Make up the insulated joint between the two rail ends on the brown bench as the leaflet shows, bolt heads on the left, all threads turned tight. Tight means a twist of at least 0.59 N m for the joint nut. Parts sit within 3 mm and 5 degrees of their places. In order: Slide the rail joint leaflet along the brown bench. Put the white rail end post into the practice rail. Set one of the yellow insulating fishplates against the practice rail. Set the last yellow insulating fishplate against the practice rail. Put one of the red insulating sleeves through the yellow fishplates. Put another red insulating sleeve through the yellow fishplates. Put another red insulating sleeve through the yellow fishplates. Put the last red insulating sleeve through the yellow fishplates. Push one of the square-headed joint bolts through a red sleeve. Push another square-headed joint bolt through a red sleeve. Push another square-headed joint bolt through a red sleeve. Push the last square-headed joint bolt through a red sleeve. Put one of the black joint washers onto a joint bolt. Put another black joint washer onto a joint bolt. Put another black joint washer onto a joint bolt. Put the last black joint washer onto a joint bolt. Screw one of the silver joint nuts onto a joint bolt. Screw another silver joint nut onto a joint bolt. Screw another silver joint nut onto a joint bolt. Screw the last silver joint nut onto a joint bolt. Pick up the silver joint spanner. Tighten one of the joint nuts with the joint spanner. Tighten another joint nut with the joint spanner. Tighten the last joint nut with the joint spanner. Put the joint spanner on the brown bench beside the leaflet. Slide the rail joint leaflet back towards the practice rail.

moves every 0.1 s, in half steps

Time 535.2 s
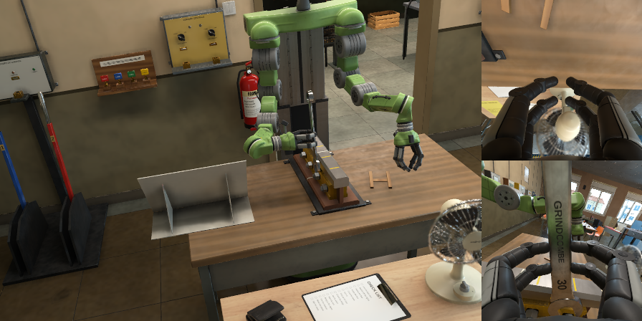C529 R552711655599501516516470406025t518478630i518519630m482520629r482478629e505717719 L641743634506594467599500517011t518514647i518486647m482486646r482514647e617698728

R512586519478498496500i498482491m498479488r498522488
R519560514490498499500i498482491m498479488r498522488
R515530510i498482491m498479488r498522488
Ri498482491m498479488r498522488
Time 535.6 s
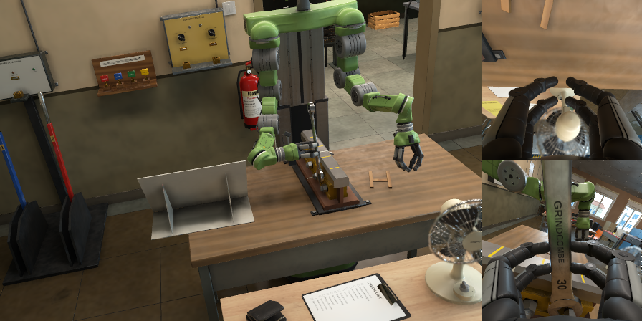C529 R554722657599501517516463408025t518478630i518519630m482520629r482478629e506720722 L641743634506594467599500517011t518514647i518486647m482486646r482514647e617698728

Ri498482491m498479488r498522488
Ri498482491m498479488r498522488
R500498502i498482491m498479488r498522488
Ri498482491m498479488r498522488
Ri498482491m498479488r498522488
Ri498482491m498479488r498522488
R500500500i498482491m498479488r498522488
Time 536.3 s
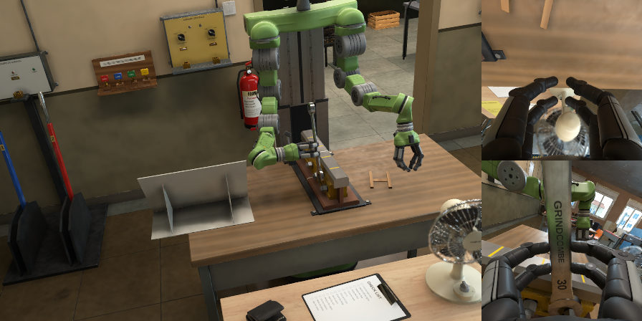C529 R554723657599501517516464408025t518478630i518519630m482520629r482478629e506720722 L641743634506594467599500517011t518514647i518486647m482486646r482514647e617698728

R501514490500500498500i498482491m498479488r498522488
R502526480i498482490m498479488r498522488
R502530478500502498500i498482490m498479488r498522488
R504526480i498482491m498479488r498522488
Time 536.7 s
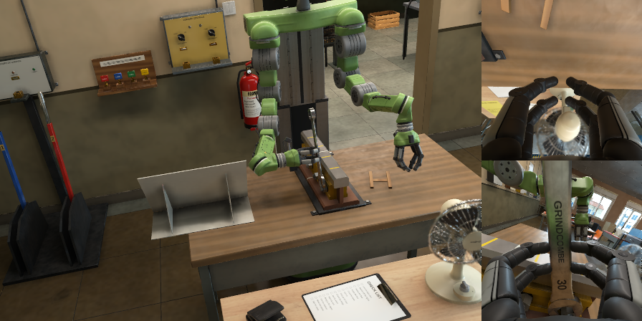C529 R555728653599499517515464408025t518478630i518519630m482520629r482478629e506720718 L641743634506594467599500517011t518514647i518486647m482486646r482514647e617698728

R504522484i498482490m498479488r498522488
R503514486502500500500i498482490m498479488r498522488
R501504486508500503500i498482490m498479488r498522488
R502494484514500503500i498482490m498479488r498522488
